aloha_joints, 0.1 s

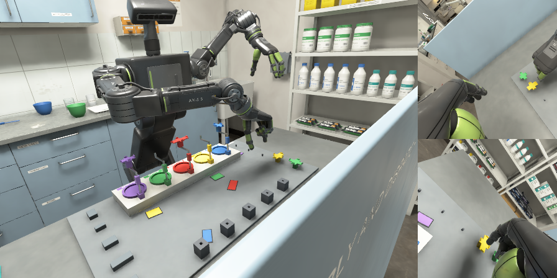R joints 84 16 -86 79 93 -53 -35, 529 76 100, 21 2 -98, -1 100 2, 39, tips 15 9 124, 15 84 125, 6 43 74, -10 40 66, -21 39 60. L joints -7 129 28 123 103 -57 53, 414 259 300, 0 0 -100, -100 0 0, 96, tips 15 12 123, 21 -106 124, 4 -106 125, -13 -107 122, -28 -104 102. Torso joints 437. Base. Camera 961 -512 423, -70 59 -39, 66 75 -6
[-0.117, 2.255, 0.487, 2.147, 1.801, -0.999, 0.925, 1.00, 0.015, 0.012, 0.123, 0.021, -0.106, 0.124, 0.004, -0.106, 0.125, -0.013, -0.107, 0.122, -0.028, -0.104, 0.102, 1.472, 0.272, -1.493, 1.377, 1.631, -0.927, -0.605, 0.41, 0.015, 0.009, 0.124, 0.015, 0.084, 0.125, 0.006, 0.043, 0.074, -0.010, 0.040, 0.066, -0.021, 0.039, 0.060, 0.437, 0.000, 0.000, 0.000]

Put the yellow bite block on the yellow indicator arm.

[-0.117, 2.256, 0.488, 2.148, 1.802, -0.999, 0.926, 1.00, 0.015, 0.012, 0.123, 0.021, -0.106, 0.124, 0.004, -0.106, 0.125, -0.013, -0.107, 0.122, -0.028, -0.104, 0.102, 1.441, 0.119, -1.494, 1.200, 1.590, -0.889, -0.645, 0.41, 0.015, 0.009, 0.124, 0.015, 0.084, 0.125, 0.006, 0.043, 0.074, -0.010, 0.041, 0.065, -0.021, 0.039, 0.060, 0.437, 0.000, 0.000, 0.000]
